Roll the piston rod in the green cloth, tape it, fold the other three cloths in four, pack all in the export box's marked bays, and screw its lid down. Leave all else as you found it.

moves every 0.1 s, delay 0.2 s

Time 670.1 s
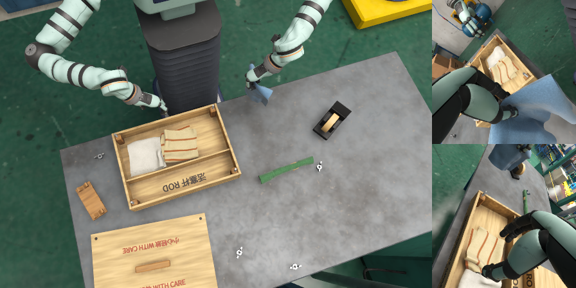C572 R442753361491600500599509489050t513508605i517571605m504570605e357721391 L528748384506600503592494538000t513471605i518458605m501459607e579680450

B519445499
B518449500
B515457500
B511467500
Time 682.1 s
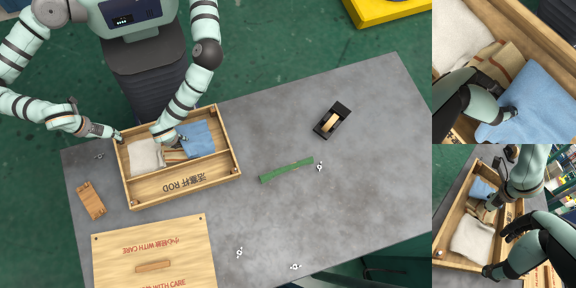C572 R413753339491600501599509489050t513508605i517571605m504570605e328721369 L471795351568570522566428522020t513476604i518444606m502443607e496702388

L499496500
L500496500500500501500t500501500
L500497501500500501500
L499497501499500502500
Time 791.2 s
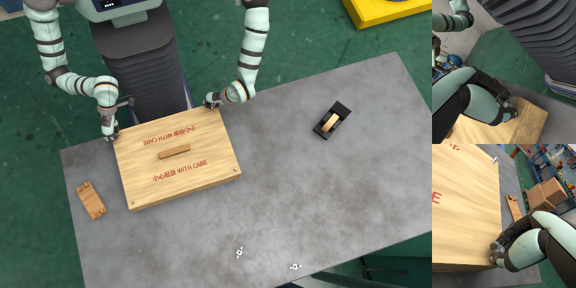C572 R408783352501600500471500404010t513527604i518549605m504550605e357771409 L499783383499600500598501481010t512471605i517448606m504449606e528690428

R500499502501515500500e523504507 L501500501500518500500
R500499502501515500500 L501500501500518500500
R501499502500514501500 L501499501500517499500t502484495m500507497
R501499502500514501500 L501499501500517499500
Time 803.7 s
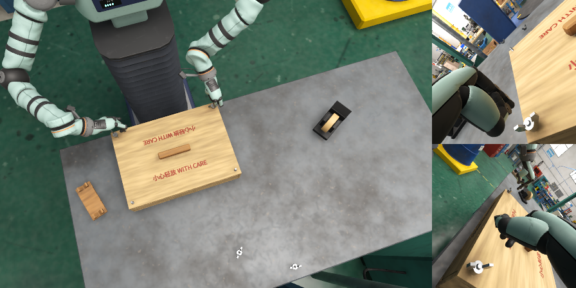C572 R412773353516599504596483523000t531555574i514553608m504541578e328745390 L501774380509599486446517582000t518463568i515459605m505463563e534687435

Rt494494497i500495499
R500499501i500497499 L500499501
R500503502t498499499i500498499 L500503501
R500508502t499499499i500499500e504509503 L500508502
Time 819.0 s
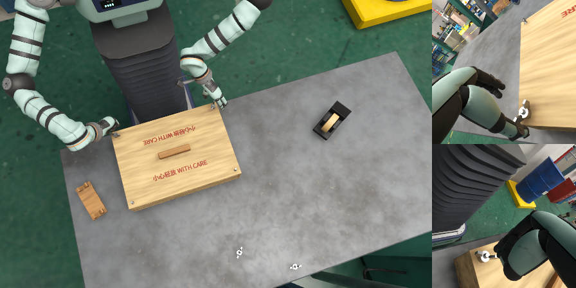C572 R408774353500600500561500579000t518537567i514541605m505537563e340736379 L499774383500600500419500559079t513506604i517412605m503416606e533692433

hold
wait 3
Rt500500507i499507502m500500503
Rt498493525i499523504m499504518
Rt496472536i501537502m499523536
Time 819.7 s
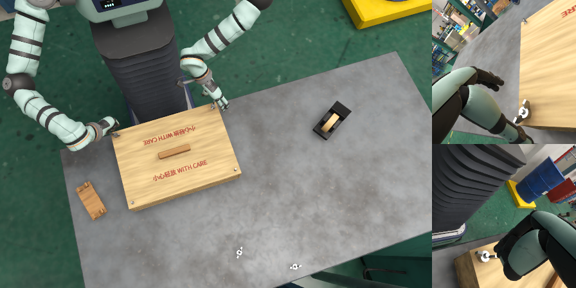C572 R408774353500600500561500579000t518537567i514541605m505537563e340736379 L499774383500600500419500559081t512511603i518411604m503411605e533692433

Rt495457530i502536499m499543538
Rt497460515i504529497m502545525
Rt499473501i502517496m500531508
Rt500488497i502511497m499518500
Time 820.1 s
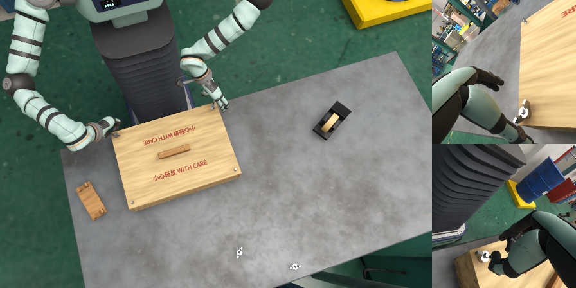C572 R408774353500600500561500579060t513502606i516578607m504571605e340736379 L499774383500600500419500559081t512511603i518411604m503411605e533692433

hold
hold
hold
Rt500499500
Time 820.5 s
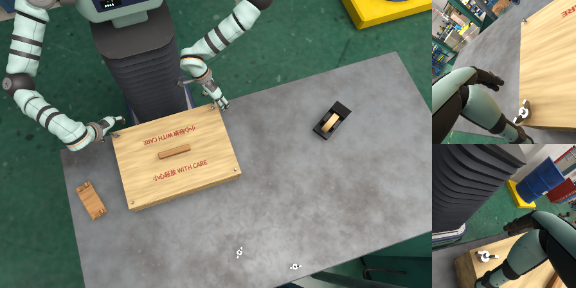C572 R408774353500600500561500579080t513490603i517588605m504588605e340736379 L499774383500600500419500559081t512511603i518411604m503411605e533692433

hold
R500499501t500512502i500495501m500494501 Lt500495501i500509501m500506500
Rt500518502i500489501m500488501 L500500501t500490501i500515501m500512500
R500500501i500488500m500487500 Lt500487501i500515501m500513500
R500501501t500512500m500489500 L500500501t500487500i500513500m500513500
Rt500511500i500493499m500489500 L500501501t500488500i500513500m500512500
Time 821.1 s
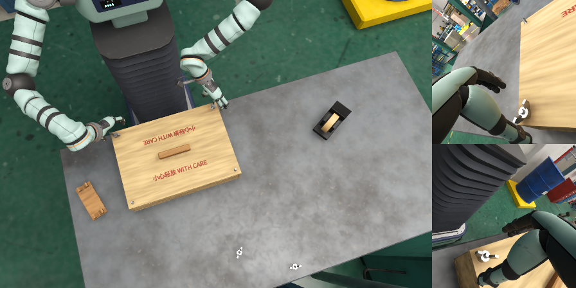C572 R408774353500600500561500579062t513504605i517578606m503579606e341736379 L499774383500600500419500559067t512502604i518424605m503421605e533692433

R500500501t500506500i500490500m500488500 Lt500487500i500511500m500512500
R500500501t500506500i500488500m500488500 L499500502t500492500i500505500m500510500
R500500501t500504500i500495500m500495500 L499501502i500503500m500505500
R500501502i500495500m500496500 L500501501t500497500m500503500
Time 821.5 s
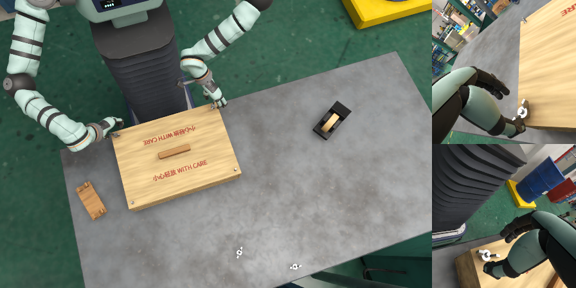C572 R408775353500600500561500579041t513513605i517567605m503566605e341737379 L499775383500600500419500559040t512488604i518437605m503435605e533692433

Rt500501500i500499500m500499500 L500500501t500496500
R500500501t500506499i500494499m500496499 L500500501t500498500i500502500
R500500501t500501500i500499500m500499500 L500501501t501493499i500505499m500503500
R500500501 Lt500499500i500501500m501500500
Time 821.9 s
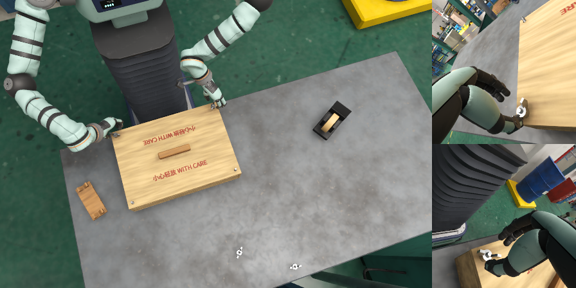C572 R408776353500600500561500579031t513517604i517562605m503562605e341737379 L499776383500600500419500559034t512485604i518438605m503437605e533693433

R500500501 L499500501i500499500
R500501501 L499500501m500499500
L500500501
R499500501 L500500501
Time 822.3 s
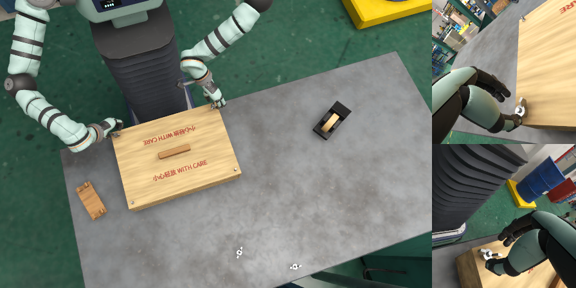C572 R408777353500600500561500579032t513517605i517562605m503562605e341737379 L499777383500600500419500559032t513483604i518439605m504438605e532694432

R499501502 L500501501
hold
R500499501
hold
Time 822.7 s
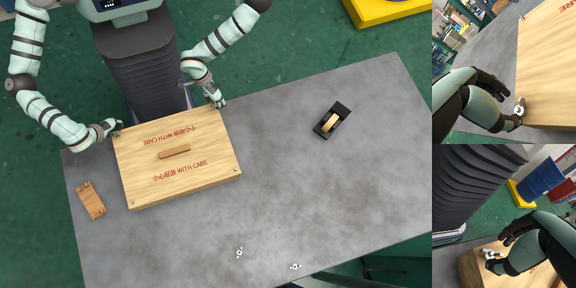C572 R408778353500600500561500579033t513517605i517562605m503562605e341738379 L499778383500600500419500559033t513484604i518438605m503438605e532694432

hold
R500500501 L500501501
R500503501 L500503501
R500505501 L500505501
R500506501 L500507501
R499507501 L499507502
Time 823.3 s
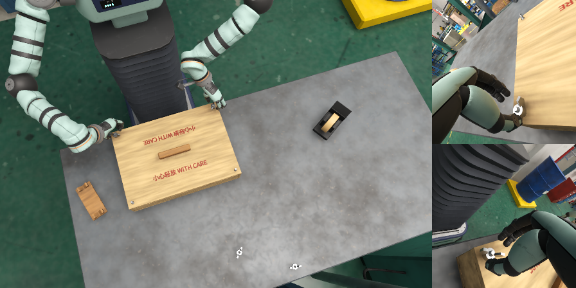C572 R408779353500600500561500579033t513517605i517562605m503562605e341739380 L499779383500600500419500559033t513484604i518438605m503438605e532695432

R499507501 L499506501
R500505501 L500505501
R500503502 L500503501
hold
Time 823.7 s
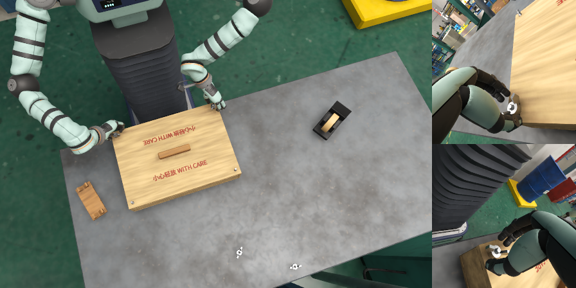C572 R408782353500600500561500579033t513517605i517562605m503562605e342740380 L499782383500600500419500559033t513484604i518438605m503438605e532698431

R500499501
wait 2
Rt500503500i501497500m500497500 Lt500497500i500502500m500502500
Rt500505500i501495500m500495500 Lt500495500i500504500m500504500
Rt500505500i500495500m500495500 Lt500495500m500504500
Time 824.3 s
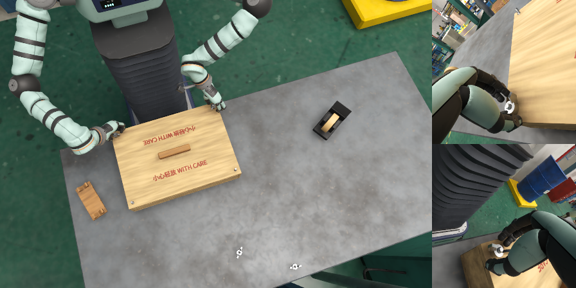C572 R408783353500600500561500579032t513517605i517562605m503561605e342741381 L499783383500600500419500559032t513483604i518439605m503438605e532698431

Rt500505500i500495500m500495500 Lt500495500i500504500m500504500
Rt500505500i500495500m500495500 Lt500496500i500504500m500504500
Rt500505500i500495500m500495500 Lt500496500i500504500m500504500
Rt500505500i500495500m500494500 Lt500496500i500504500m500504500
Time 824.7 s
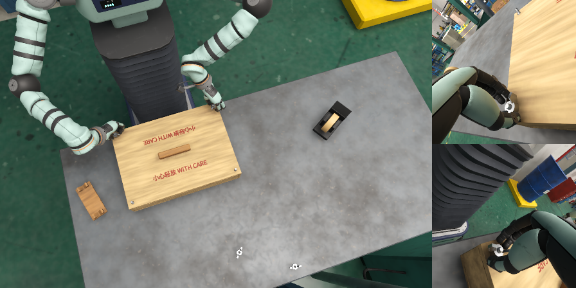C572 R408783353500600500561500579020t513523605i518556605m503555605e342741381 L499783383500600500419500559022t513477604i518443605m503443605e532698431

Rt500501500i500495500m500494500 Lt500501500i500504500m500504500
Ri500495500m500494500 L500499501i500504500m500504500
Rt500503499i500499499m500499499 Li500504500m500504500
Rt501517495i499492497m500495497 Li500504500m500505500
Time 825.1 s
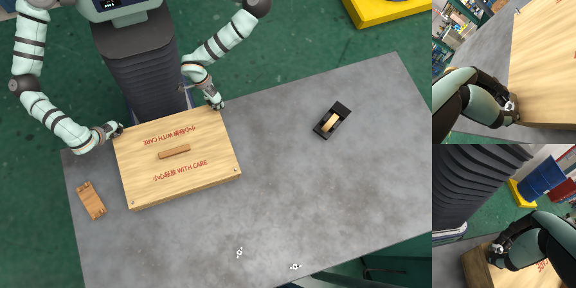C572 R408783353500600500561500579014t513524605i518551606m503550606e342741381 L499783383500600500419500559017t513477605i518448605m503448605e532698431

Rt503529488i499485493m500492495 Li500505500m500505500
Rt504535482i499479490m501488494 Li500499500m500505500
Rt503533483 Li500499500m500503500
Rm501487494 Lt501487497i499509497m500503498
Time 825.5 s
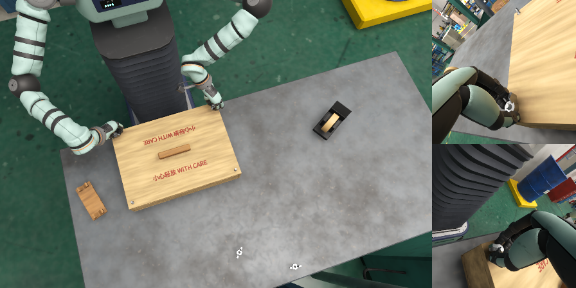C572 R408783353500600500561500579009t514528604i518549605m503550605e342741381 L499783383500600500419500559014t513478605i518450606m503452606e532698431

Lt503474491i499518493m501508496
Lt504467484i498523488m501511493
Lt503471487i498520490m501510494
Lt502477491i497516493m500509495
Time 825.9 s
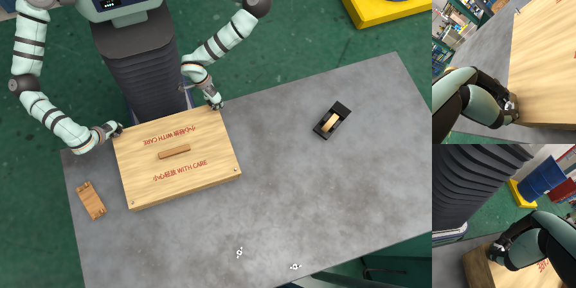C572 R407783353500600500561500579008t515529604i516549605m503550605e342741381 L499783383500600500419500559009t513474604i520452605m504452605e532698431

hold
hold
Lm501509496
Rt500531484 Lt504475489i494516492m501509496
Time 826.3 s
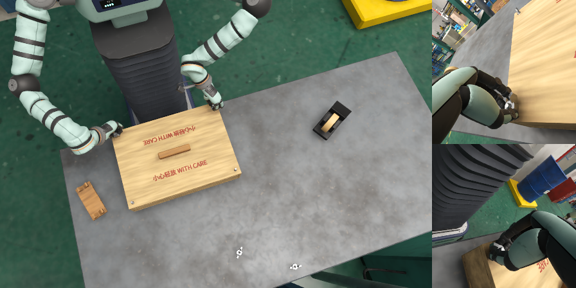C572 R407783353500600500561500579008t515529604i516549605m503549605e342741381 L499783383500600500419500559008t512474604i522454605m503453605e532698431

R502498500500501500500 L500499501500501500500t505474489i494517492
R502498500500507500500 L500499501500507500500t506471487i494519491m501511495
R502498501500513500500 L500499501500513500500t506470485i494521489m501512494
R502497501500516500500 L500499501500516501500t506469485i497523488
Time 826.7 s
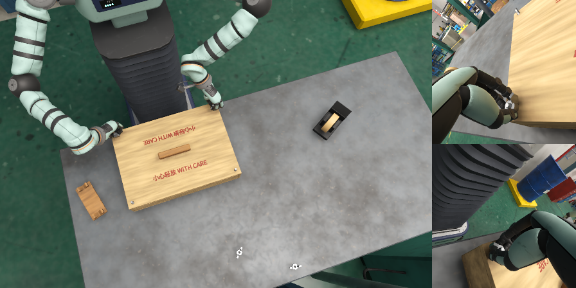C572 R407783353499600500564500577008t515529604i516549605m503549605e341741381 L499783383501600500422500562008t512473604i520452606m503453605e532698432

R501498500500517499500 L500499500500516501500t505469484i497525487
R501498500500517499500e491508509 L499499500500516500500e507497510
R501498500500517500500t499531484 L499499500500516500500
R501498500500517500500 L499499500500516501500
